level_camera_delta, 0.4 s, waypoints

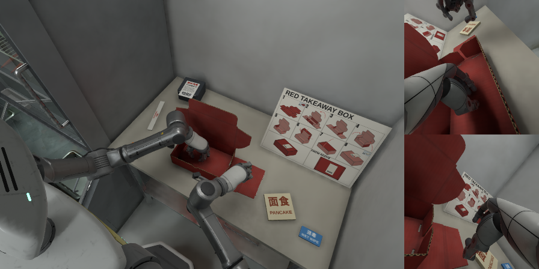R 143 911 437, 41 87 28, 72 -50 49, 27, tips 15 21 122, 17 81 123, 7 47 80, -11 44 71. L -44 1006 581, -13 99 3, -96 -13 24, 22, tips 16 -32 134, 25 -70 135, 6 -70 135, -12 -70 132. Base. Camera 1827, -2 82 58, 100 2 0

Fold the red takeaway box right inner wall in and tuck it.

R539550466484495523499t500500500i500501501m499500500r500500499 L497514498500500503508t500500500i503485503m500500500 B500500500
